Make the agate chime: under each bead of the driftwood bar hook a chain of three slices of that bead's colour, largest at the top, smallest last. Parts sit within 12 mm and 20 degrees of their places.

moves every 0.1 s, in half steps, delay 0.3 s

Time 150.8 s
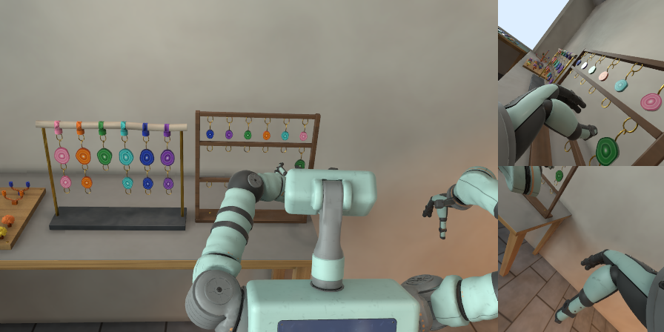C528 R631669506500600500492500600081t513490603i518589604m503590605e662633415 L542665571492500600599509508036t513485605i518436606m503436605e504645501

L504496522
L499496525e506528504
L495496522e504532507
L495498518e504526505
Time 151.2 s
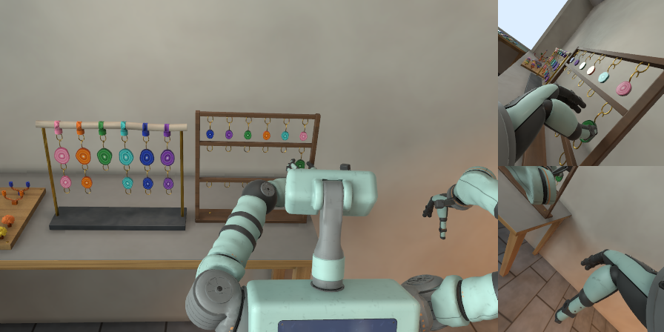C528 R631669506500600500492500600081t513490603i518589604m503590605e662633415 L549664576492500600599510508036t513485605i518436606m503436605e513651500

L495504509e504520503
L496508500e503520505
L496514497e503522505
L496522497
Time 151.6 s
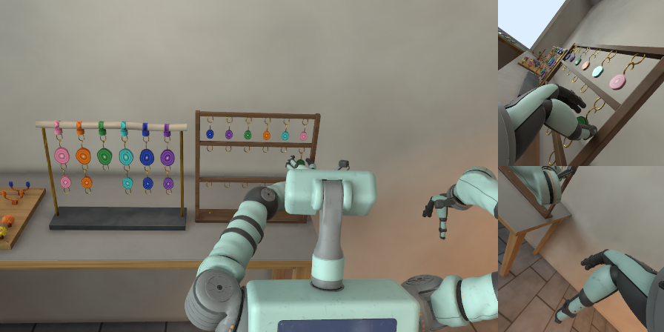C528 R631669506500600500492500600081t513490603i518589604m503590605e662633415 L549664581493500600599510507035t513484605i518436606m503436605e515657501

L496520497
hold
hold
Lt500501499
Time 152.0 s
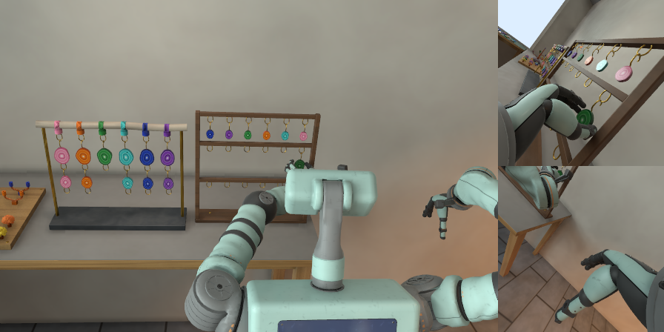C528 R631669506500600500492500600081t513490603i518589604m503590605e662633415 L548669581493500600599510507035t513484605i518436606m503436605e514660502

hold
hold
Lt500502500
L495496494
hold
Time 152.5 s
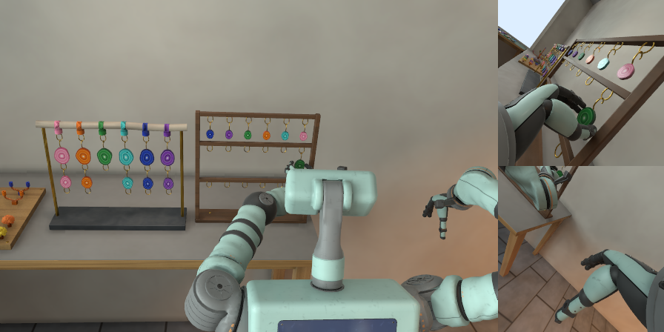C528 R631669506500600500492500600081t513490603i518589604m503590605e662633415 L548669581493500600599510507035t513484604i518436606m503436605e514661502

L496498495
Lt500500501
Lt500499500
Lt500498500i500503500m500502500
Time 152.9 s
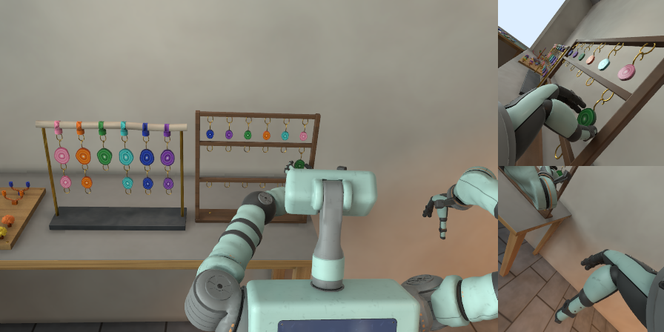C528 R631669506500600500492500600081t513490603i518589604m503590605e662633415 L548669581493500600599510507037t513485604i518436606m503436605e513661502

Lt500495500i500506500m500505500
Lt500495500i500506500
Li500506500m500505500
Lt500501500i500501500m500505500
